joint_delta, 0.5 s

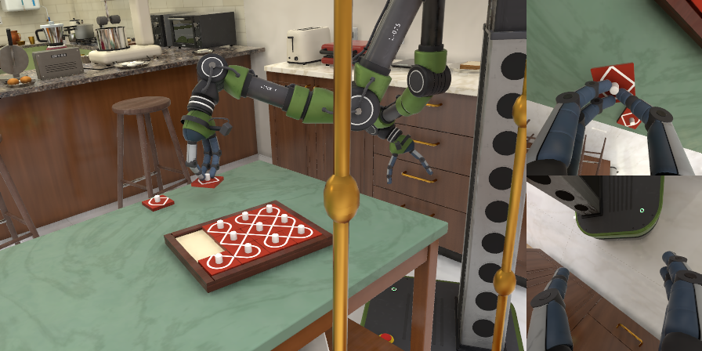R joints 49 -7 68 -32 -111 -56, 128 -356 611, -29 33 -90, 96 9 -28, 126, tips 0 -75 146, 12 74 147, -12 74 147. L joints 14 17 94 -35 -91 -123, 563 407 891, 0 0 -100, 21 98 0, 2, tips 0 11 146, 12 -12 148, -12 -5 145. Torso joints 628. Base. Camera 49 1359 1293, 33 -87 -36, -94 -33 -7

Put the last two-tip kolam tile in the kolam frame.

L648579381454433650498t500495498i500508497m500500500 B500500500
